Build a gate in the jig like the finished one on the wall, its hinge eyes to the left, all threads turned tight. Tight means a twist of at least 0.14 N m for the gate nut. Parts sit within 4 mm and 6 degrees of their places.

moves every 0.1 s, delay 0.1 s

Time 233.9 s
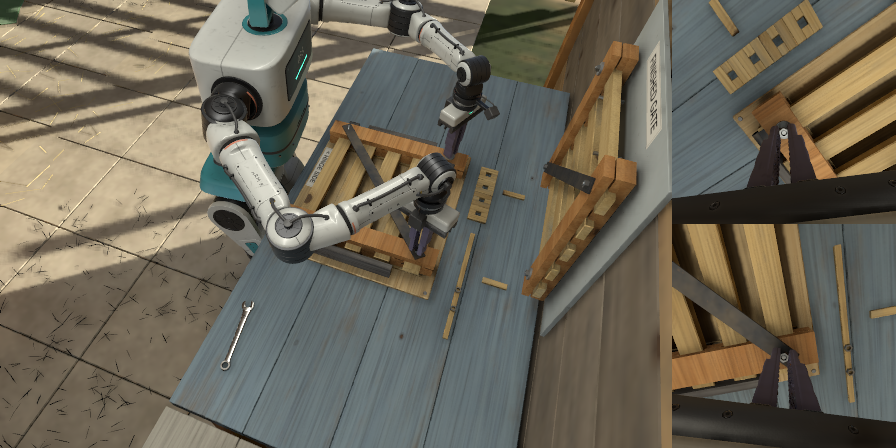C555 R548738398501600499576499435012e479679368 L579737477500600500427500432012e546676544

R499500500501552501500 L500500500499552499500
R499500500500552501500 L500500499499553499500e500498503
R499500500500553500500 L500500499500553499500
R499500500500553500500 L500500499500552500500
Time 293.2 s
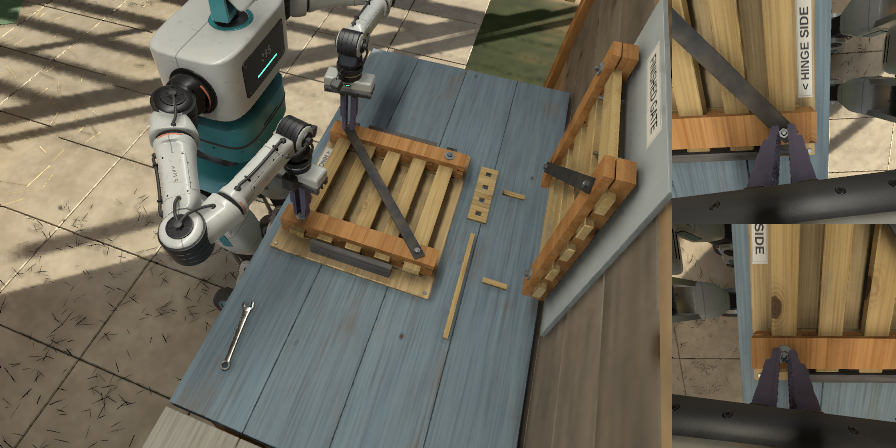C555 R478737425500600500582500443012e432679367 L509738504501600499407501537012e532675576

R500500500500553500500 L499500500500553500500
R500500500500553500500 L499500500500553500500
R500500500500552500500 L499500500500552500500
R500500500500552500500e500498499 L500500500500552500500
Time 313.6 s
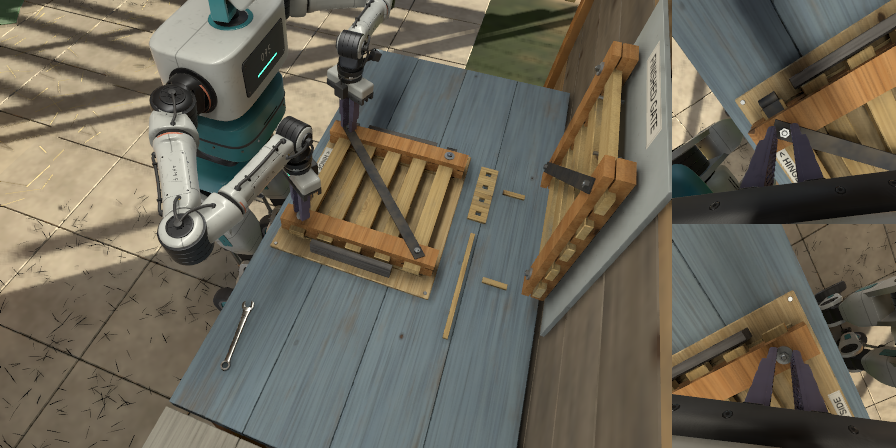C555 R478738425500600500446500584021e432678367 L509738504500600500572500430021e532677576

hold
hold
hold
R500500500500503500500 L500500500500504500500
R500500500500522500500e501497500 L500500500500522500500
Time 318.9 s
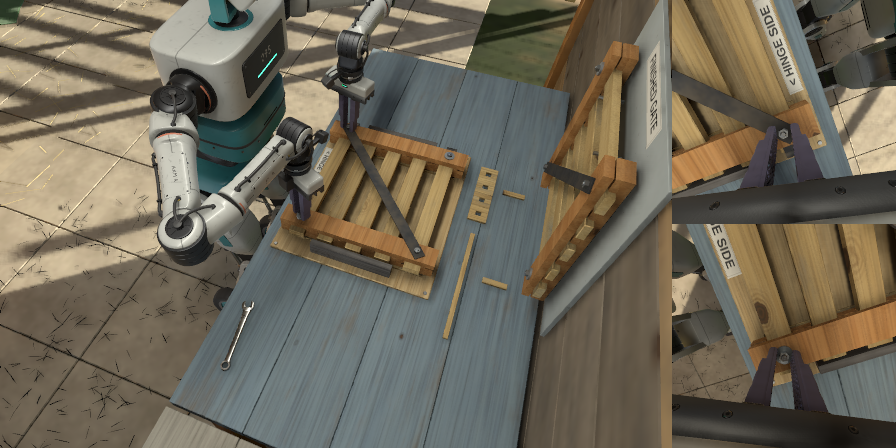C555 R478738425500600500566500425021e431679367 L509739504500600499418501558021e532675576

R500500500500448500500 L500501500500448501500
R500500500500447500500 L500500500500448501500e500499500
R500500500500447500500 L500500500500447500500
R500500500500448499500e501496501 L500500500500447500500
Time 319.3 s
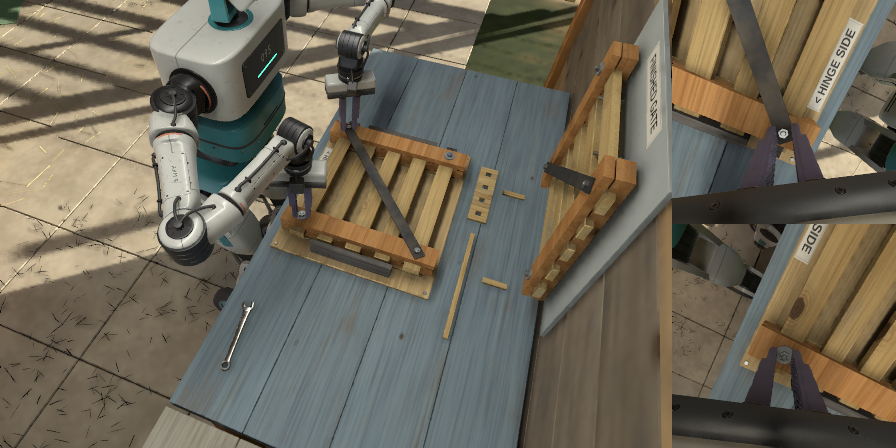C555 R478738425499600500600501506021e431679367 L509739504500600499404500472021e532675576

R500500500500448499500 L500500500500448501500
R500500500500448500500 L500500500500448501500
R500500500500448500500 L500500500500448500500
R500500500500447500500 L500500500500448500500e500499500
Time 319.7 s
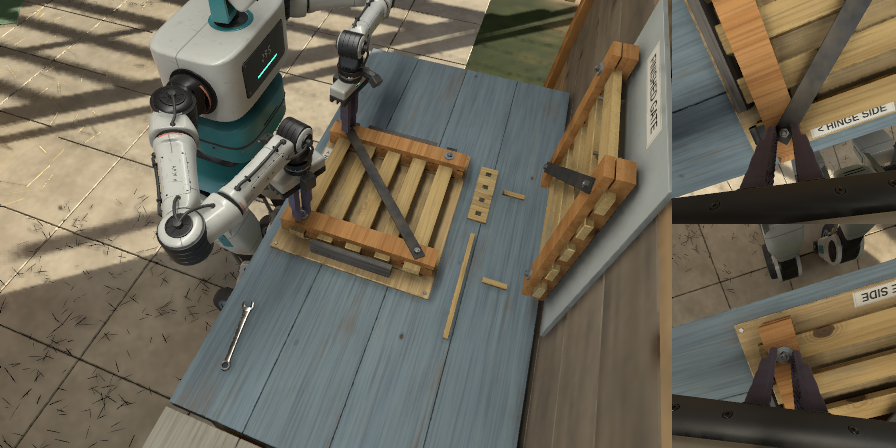C555 R478738425500600500565500576021e432678366 L509739504500600500454500411021e532676576

R500500500500447500500 L500500500500447500500
R500500500500448500500 L500500500500447500500
R500500500500448500500 L500500500500448500500
R500500500500451500500e498496498 L500500500500452500500
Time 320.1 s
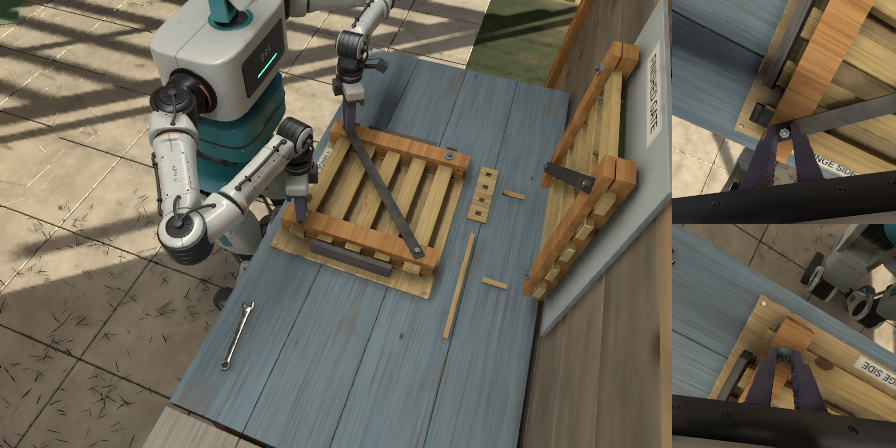C555 R478738425500600500490500600021e432678367 L509739504500600500533500405021e532677576

R500500500500470500500 L500500500499470500500
R500500500500490500500
L500500500500498500500
hold
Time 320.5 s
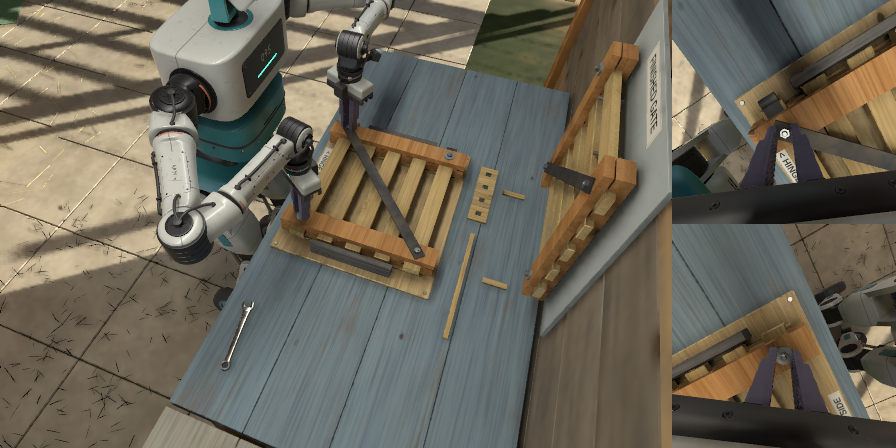C555 R478738425500600500446500584021e432677366 L509739504501600499572499430021e532677576

hold
R500500500500500500479 L500500500500501500479
hold
hold
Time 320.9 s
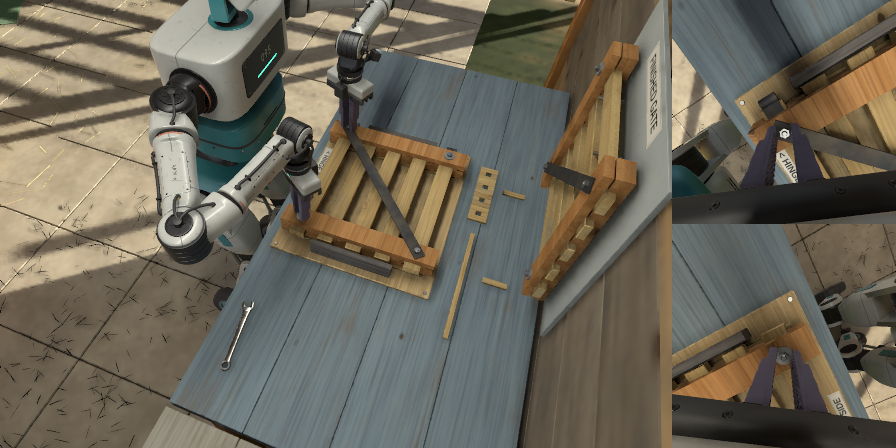C555 R478738425500600500446500584021e432677366 L509739504501600500572499430021e532677576

hold
hold
hold
R500500500500504500500 L500500500500503500500
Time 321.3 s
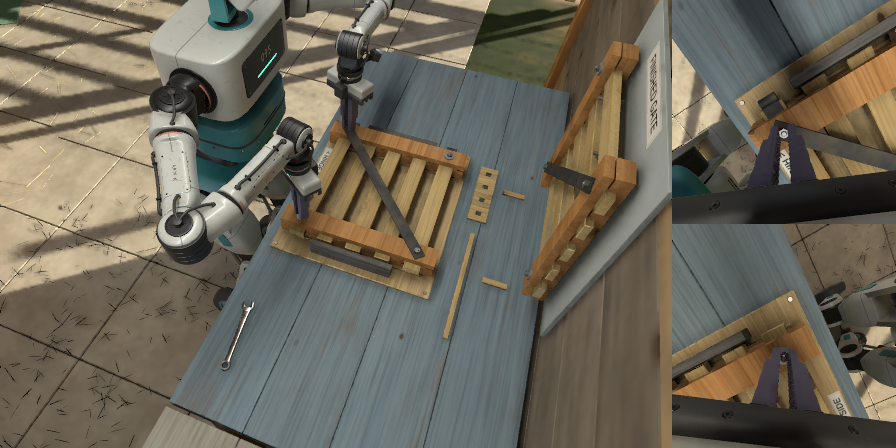C555 R478738425500600500446500584012e432677366 L509739504501600500572499430012e532677576

R500500500500522500500 L500500500500521500500e500496499
R500500500500541500500 L500500500500541500500
R500500500500549500500 L500500500500550500500
R500500500500551500500 L500500500500551500500
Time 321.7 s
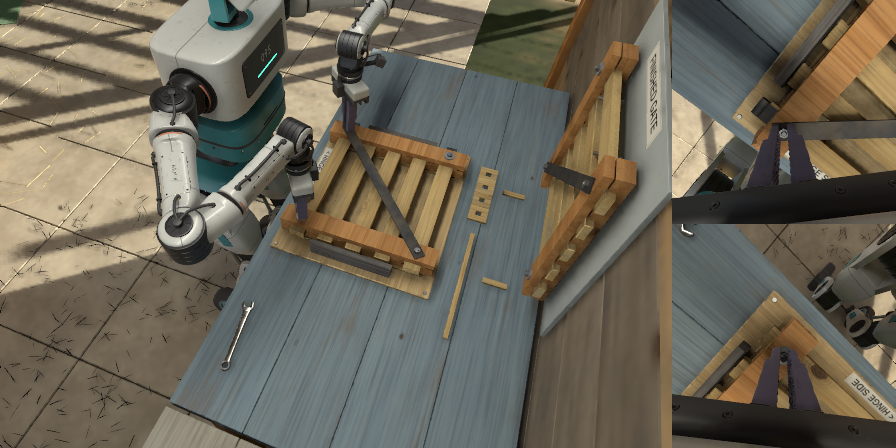C555 R478738425500600500485500599012e431677366 L509739504500600500537499407012e532676576

R500500500500551500500 L500500500500551500500
R500500500500551500500 L499500500500551500500
R500500500500551500500e500499500 L499500500500551500500e500496500
R500500500499551500500 L499500500500551500500
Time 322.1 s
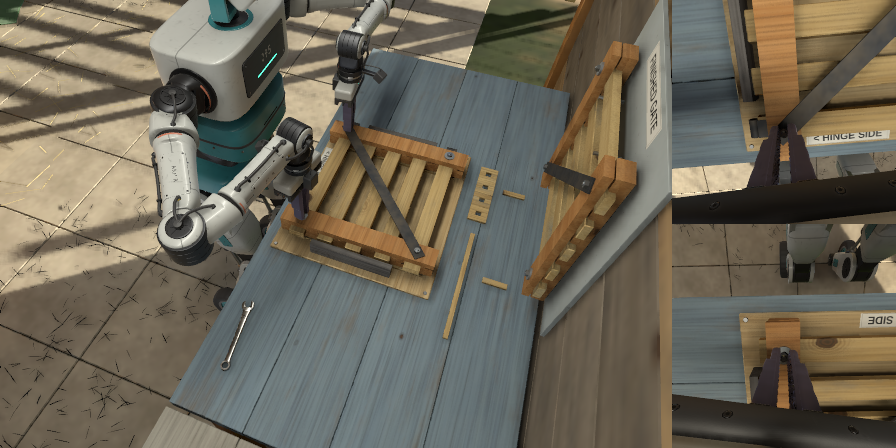C555 R478738425500600500560500580012e431678366 L509739504500600499460500408012e532677576

R500500499499551500500 L500500500500551500500
R500500499500551500500 L500500500500551500500
R500500499500551500500 L499500500501551500500
R500500499500551500500e500499500 L499500500501551500500
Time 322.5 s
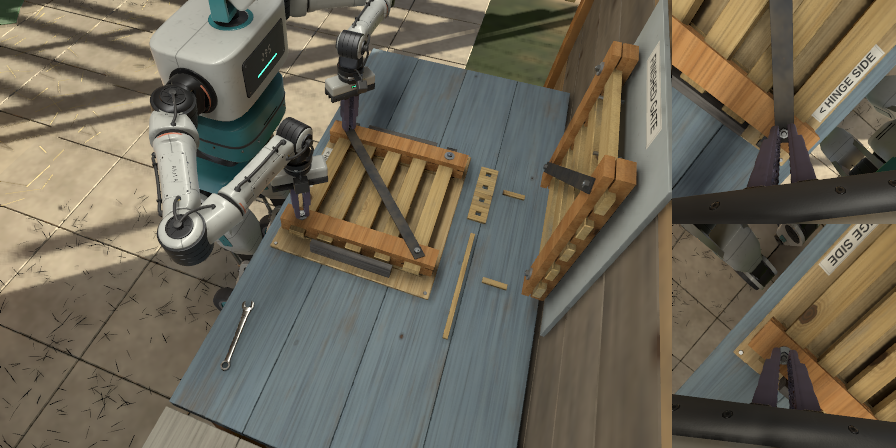C555 R478738425500600500599500515012e431679367 L509739504500600499407500463012e532676576

R500500499500551500500 L499500500500551500500e500496500
R499500500499551501500 L499500500500551500500
R499500500499551501500 L499500500500552500500
R499500499500551500500 L500500500501552501500
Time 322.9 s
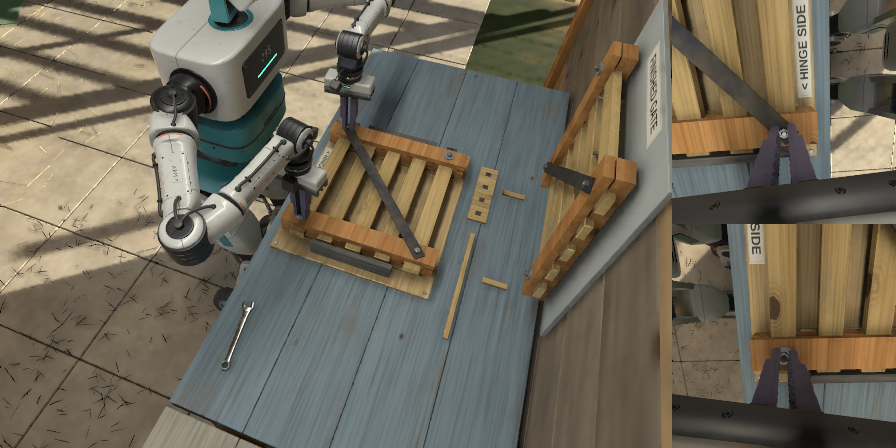C555 R478738425500600500580500441012e431679367 L509739504501600499408501540012e532675576

R499500499500551500500 L500500500501551500500
R499500500500551501500e502497500 L499500500500551500500
R499500500500551501500 L499500500500551500500e500498500
R499500500500551500500 L499500501500551500500
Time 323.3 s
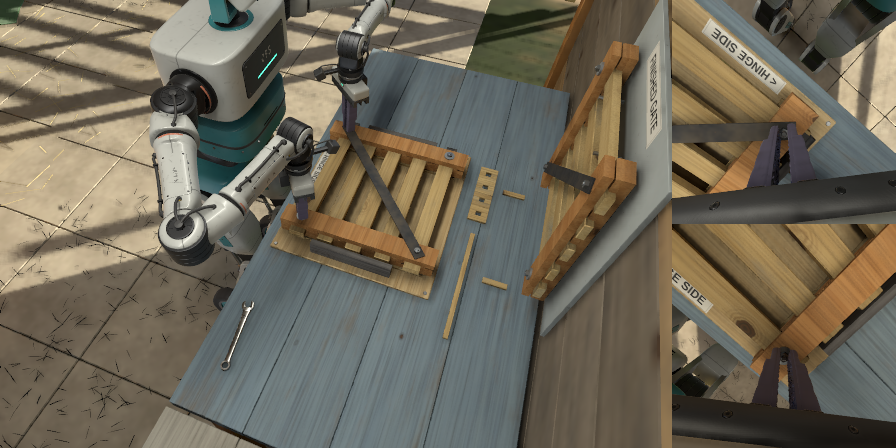C555 R478739425500600500515500401012e432679367 L509739504500600499464501593012e532675576

R499500500500551500500 L499501500500551500500
R499501500500551500500 L499501500500551500500
R499501500500551500500 L499501500500552500500e500497499
R499501500501551500500 L499501500500552500500
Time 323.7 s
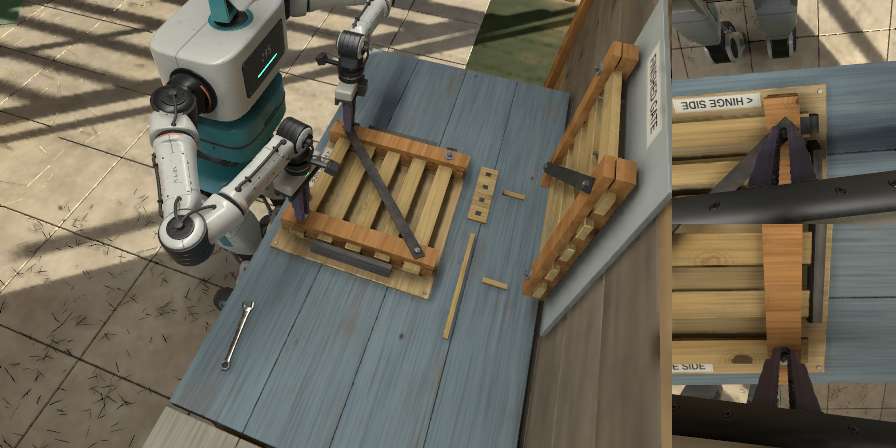C555 R478739425500600499441500419012e432679367 L509739504500600499539501592012e532675576

R499501500501552500500 L499501500500552500500
R499501501500550501500 L499501501500550500500
R499501501500539501500 L499501500500539500500
R499501501501527500500 L499501500501527500500
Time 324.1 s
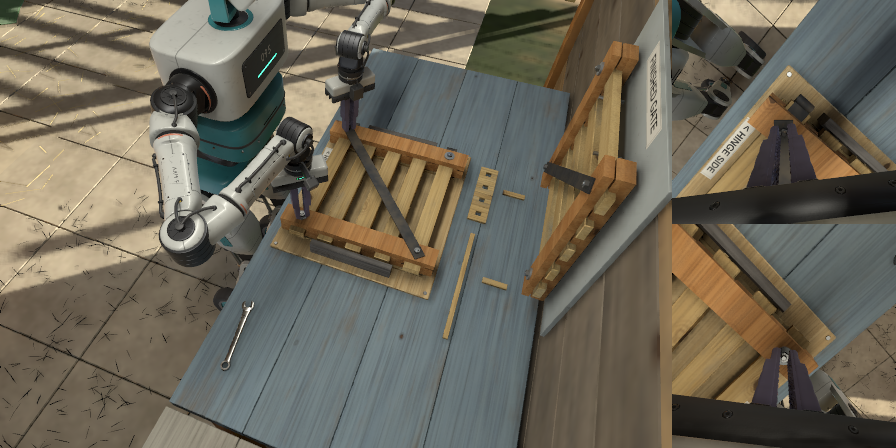C555 R478739425500600499402500479012e432680367 L509739504500600499591500542012e532674576

R499501501501522500500 L499501500501522500500
R500501501501520500500 L499501500500521500500
R500501500500513500500 L499501500500514500500
hold
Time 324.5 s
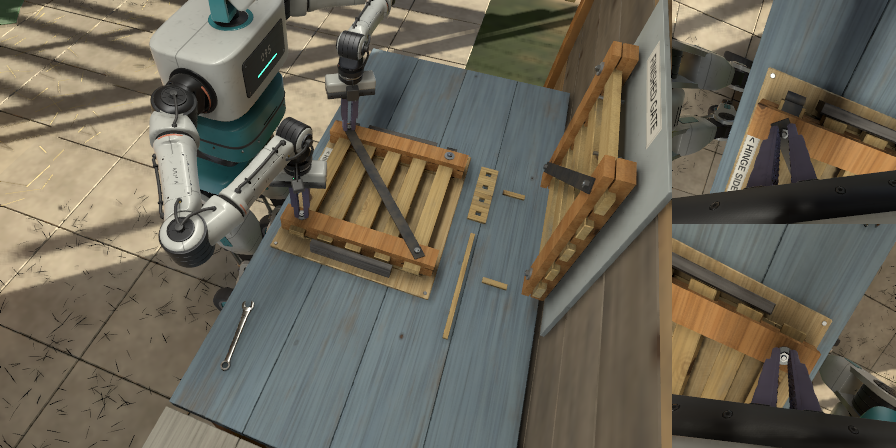C555 R478739425500600500400500508012e431681367 L509739504500600500599500513012e532674576

hold
L500500500500500500500
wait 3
R500501500500502500511 L500500500500500500511
hold
hold
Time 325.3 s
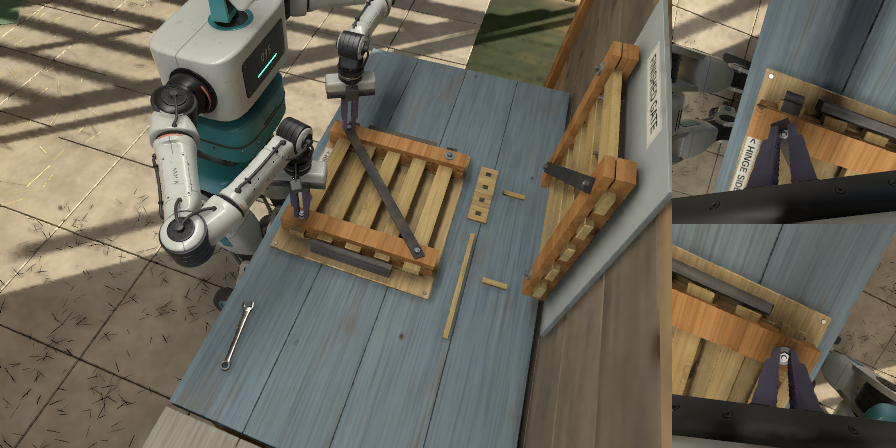C555 R478739425500600500401500510012e432681367 L509739504500600500599500512012e532674576

hold
hold
hold
hold
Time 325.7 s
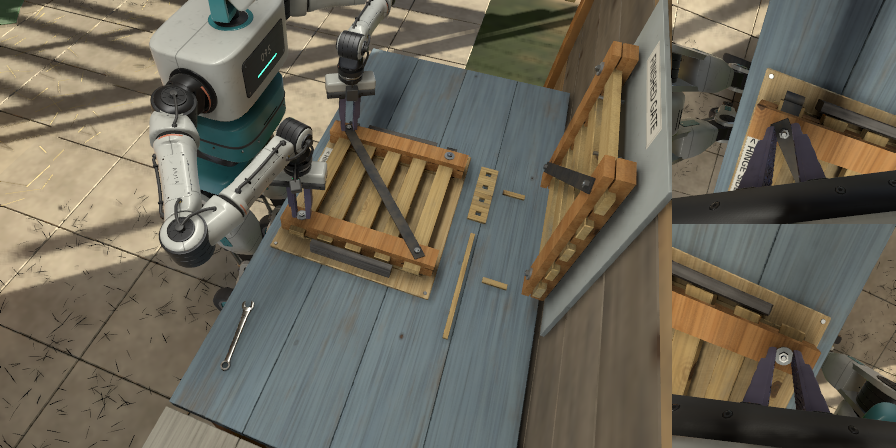C555 R478739425500600500401500511023e431681367 L509739504500600500599500512023e532674576

hold
R500488500 L500489500500501500500
R498477498500498500500 L499478502
R493472491500493501500 L500473512500495500500
R487472483500488501500 L503472522500488500500
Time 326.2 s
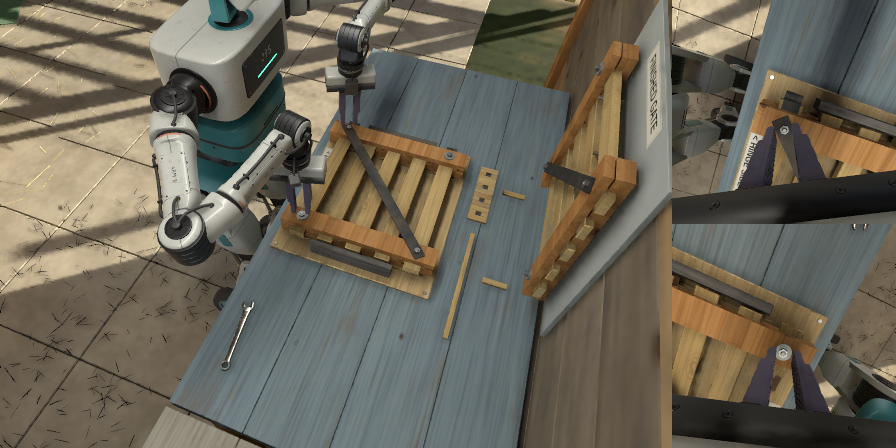C555 R477732424500600500400500509023e432679367 L509733505500600500599500512023e532672576

R483474477500485500500 L504474529500484500500
R481478473500483500500 L504478532500483500500
R481481473500485500500 L504481533501485500500
R482483476500489501500 L504483530501489501500
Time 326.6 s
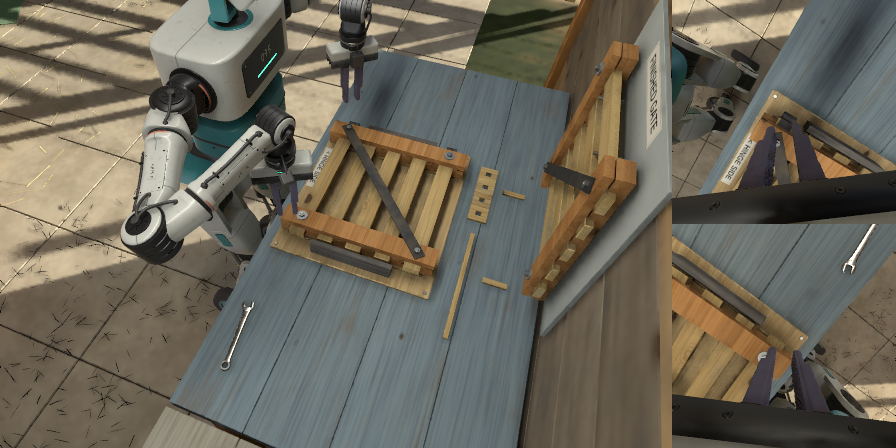C555 R470721413501600500401501485023e418673364 L511722518501600499593500535023e526667590

R489489485500494501500 L503490518501494501500
L501497506
hold
hold
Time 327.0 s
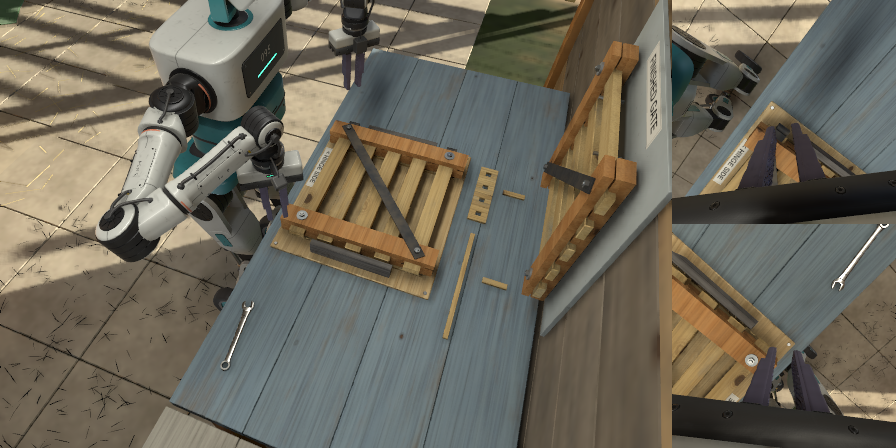C555 R466717408500600500403500478023e409671364 L512718525500600500590500543023e521665598

hold
hold
hold
hold
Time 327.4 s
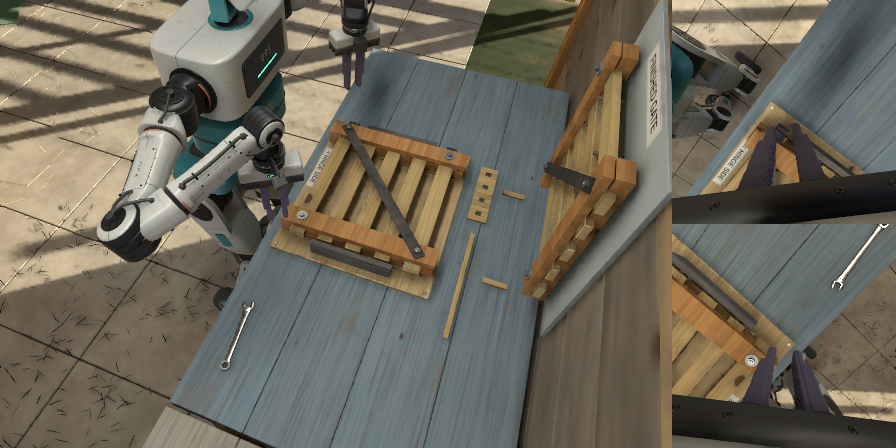C555 R466717408500600500402500478023e409671364 L512718525500600500590500543023e521665598

hold
hold
hold
hold
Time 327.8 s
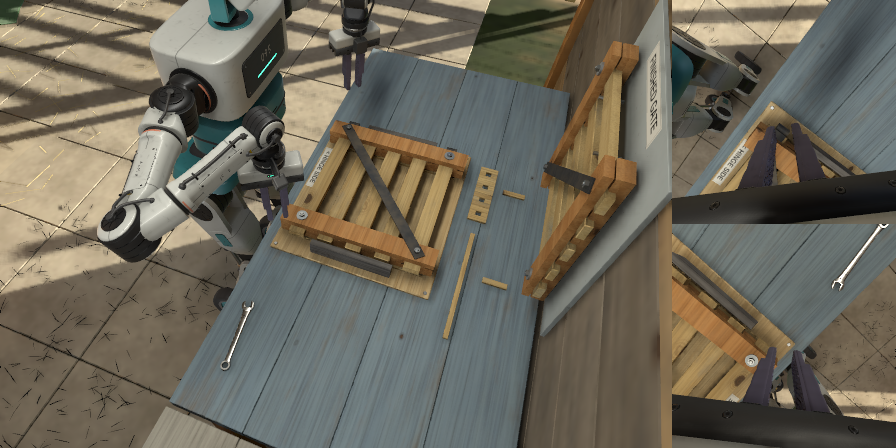C555 R466717408500600500402500478023e409671364 L512718525500600500590500543023e521665598

done
